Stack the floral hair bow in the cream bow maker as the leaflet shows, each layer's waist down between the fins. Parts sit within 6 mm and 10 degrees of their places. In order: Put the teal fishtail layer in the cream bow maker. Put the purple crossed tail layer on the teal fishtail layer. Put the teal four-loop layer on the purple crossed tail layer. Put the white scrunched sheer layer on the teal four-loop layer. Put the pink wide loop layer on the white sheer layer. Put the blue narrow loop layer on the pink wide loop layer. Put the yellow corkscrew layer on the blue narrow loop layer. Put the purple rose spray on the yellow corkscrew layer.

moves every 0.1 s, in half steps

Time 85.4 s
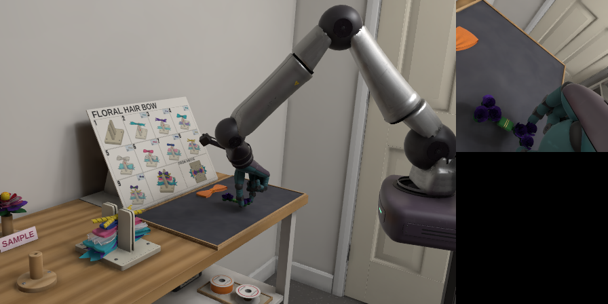C515 R513611548500600500560500580018t515523624i515569625m507544569r490540561l479540555e558494517

R449436456500474500500r500501498
R439450448500464500500r500501498l500500499
R439466448500456500500i501493499
R441474448500452500500t500507499m500501499l500500499
R441478450500452500500r500501499e501498477
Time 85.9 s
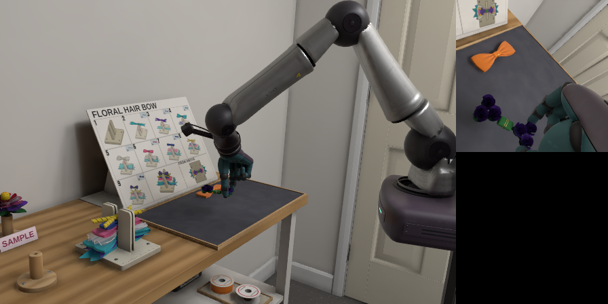C515 R499600537501600500533500594018t515523624i515569626m507544566r490541559l478541553e560492513

R441478450500452502500e499500478
R439478450500452502500i501492498m500500499e500500482
R441478450500452500500r500500499l501501499e499502486
R441478450498452500500
R441478450498452500500t501508498m500500499
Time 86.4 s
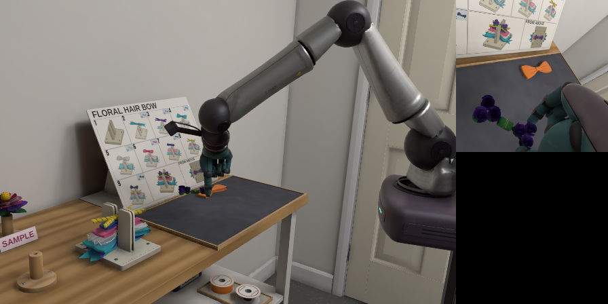C515 R487596527501600500501500600018t515523624i515568625m507545565r490542558l479541552e560492510

R441478450500452502500t501509498
R442478452500452502500r500501499
R441478450500452502500m500500499l500500499
R442476452500452502500i501492498
R441478450498452500500i501491498
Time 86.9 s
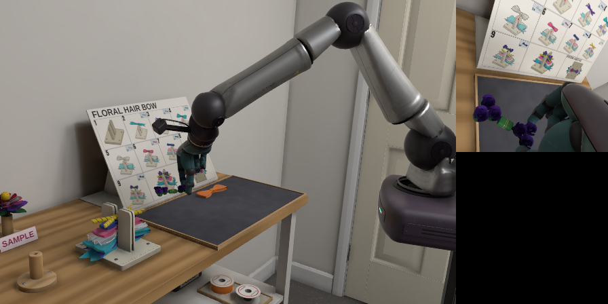C515 R474592516500600501466500594018t515524624i515569625m507545564r490543557l478542551e559493509

R441478450498454500500
R439480450498454500500
R439482450500452502500e485514497
R439486450500452502500
R441488448500452502500
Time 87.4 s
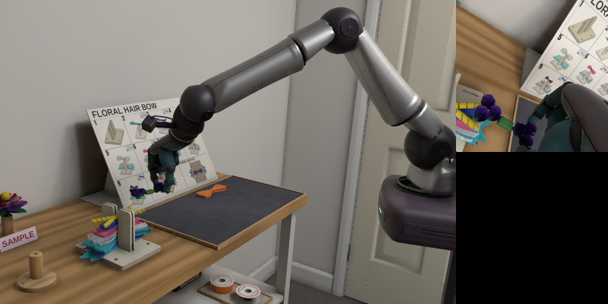C515 R459588504501600501432500574018t515524624i515568625m507545563r490543557l478541551e556496509

R436494447499456502500
R432496444499462502500
R436502445498472500500
R448502454
R467502471
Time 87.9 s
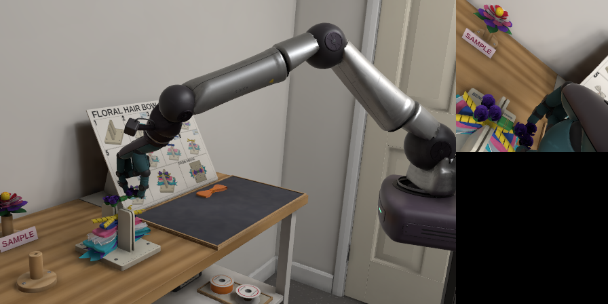C515 R445588493501600500418501557018t515524624i515568625m507545563r490543557l478541551e548504509

hold
hold
hold
R502498501500500502500
hold
hold
